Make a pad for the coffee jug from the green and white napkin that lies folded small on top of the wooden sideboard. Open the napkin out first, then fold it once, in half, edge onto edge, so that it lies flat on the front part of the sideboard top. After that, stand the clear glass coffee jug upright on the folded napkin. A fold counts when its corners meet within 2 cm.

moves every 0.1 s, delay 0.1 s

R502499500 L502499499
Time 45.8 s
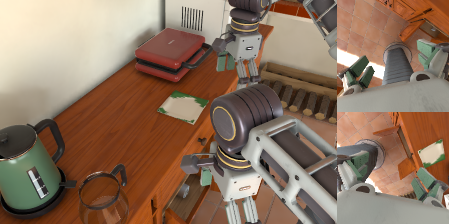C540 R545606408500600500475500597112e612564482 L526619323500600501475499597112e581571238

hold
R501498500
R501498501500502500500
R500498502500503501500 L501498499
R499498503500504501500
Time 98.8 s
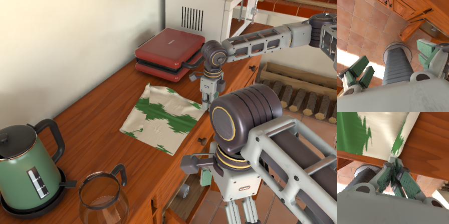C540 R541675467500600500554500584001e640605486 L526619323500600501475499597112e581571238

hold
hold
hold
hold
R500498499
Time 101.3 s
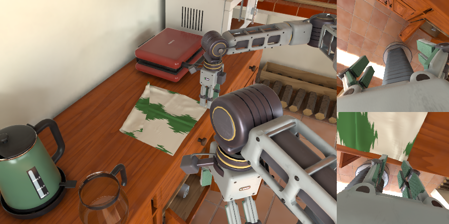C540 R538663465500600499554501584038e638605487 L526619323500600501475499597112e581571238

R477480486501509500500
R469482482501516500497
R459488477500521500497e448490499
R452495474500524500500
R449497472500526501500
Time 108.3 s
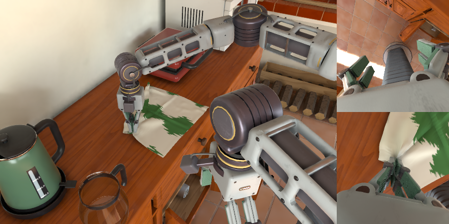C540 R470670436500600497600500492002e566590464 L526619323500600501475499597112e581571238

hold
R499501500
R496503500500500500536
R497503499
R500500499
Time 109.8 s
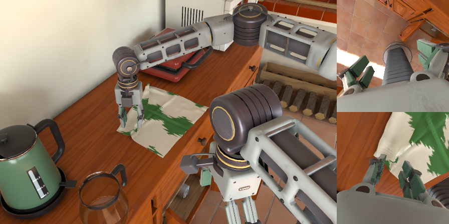C540 R469664438500600497600500492044e566589464 L526619323500600501475499597112e581571238

hold
hold
R503506520501503500487
R505512541502507500478
R506515546502508500500
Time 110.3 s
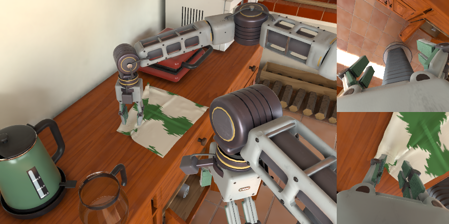C540 R470667446500600499599500487026e568590466 L526619323500600501475499597112e581571238

R505513536501506500500
R504514520501503500500
R502513506
R501508499
hold
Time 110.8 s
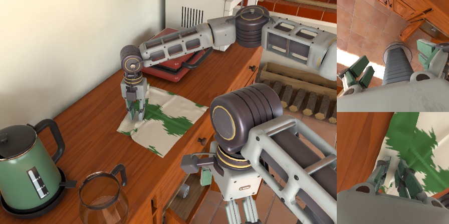C540 R471675456500600500598500482022e569593467 L526619323500600501475499597112e581571238

hold
hold
hold
hold
hold
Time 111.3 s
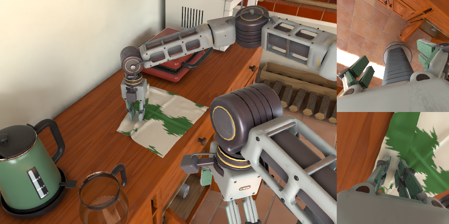C540 R471675456500600500598500482022e569593467 L526619323500600501475499597112e581571238

R502499499
R502499499
R502499499
hold
R501499499
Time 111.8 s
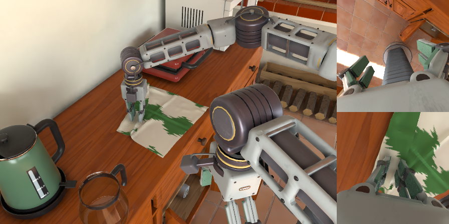C540 R471675456500600500598500482022e569593467 L526619323500600501475499597112e581571238

hold
R502499499
R502499499
R502499500
R502498499
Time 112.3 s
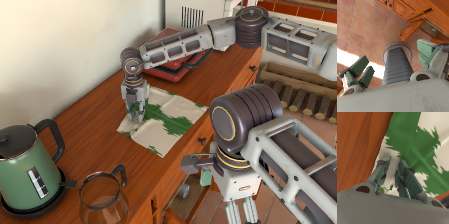C540 R471675456500600500598500482022e569593467 L526619323500600501475499597112e581571238

hold
hold
hold
hold
hold
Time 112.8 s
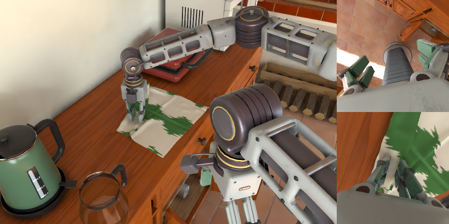C540 R471675456500600500598500482022e569593467 L526619323500600501475499597112e581571238

R501498500
R501498500500500500490
R501499500500500500490
R501499499500501501490
R501499499500501501495
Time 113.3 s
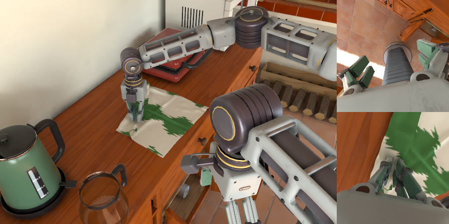C540 R471676456500600500598500481012e569593467 L526619323500600501475499597112e581571238

R501499500501500500500
hold
hold
hold
R502499499500500500495
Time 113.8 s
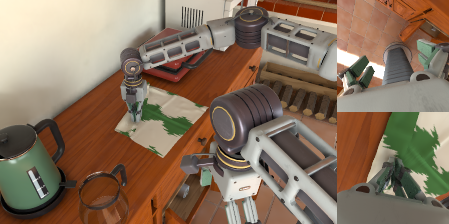C540 R471676456500600500598500481004e569593467 L526619323500600501475499597112e581571238

hold
hold
hold
hold
hold
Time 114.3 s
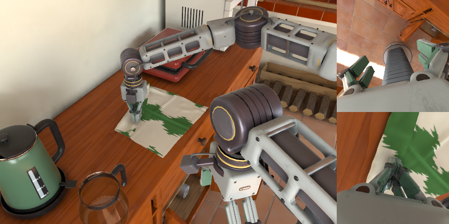C540 R471676456500600500598500481000e569593467 L526619323500600501475499597112e581571238

R501492499500500500510
R501487498500500500526
R499487489
R497490479500499501530
R496492473
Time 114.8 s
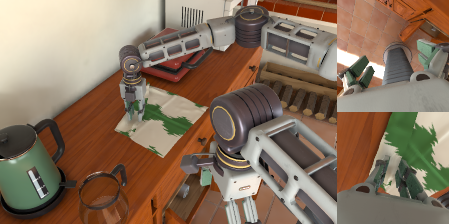C540 R470672452500600500598500482034e568592466 L526619323500600501475499597112e581571238

R497494476
R499502485
R501509494
R502510500
R501505500
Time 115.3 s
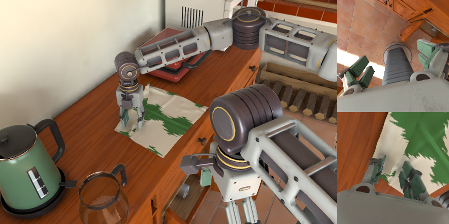C540 R468674445500600500598500482046e566593464 L526619323500600501475499597112e581571238

R502501500
R502499499
hold
hold
R499498500500500500490
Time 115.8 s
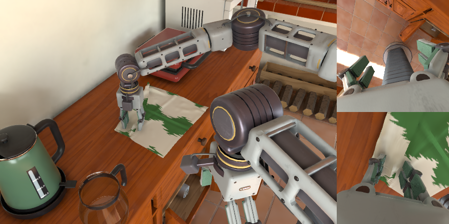C540 R468675445499600500598501482046e566593464 L526619323500600501475499597112e581571238

R497497500500500500490
R496497500500500500490
R497498500500500500490
R497498500500500500490
R497498500500500500490
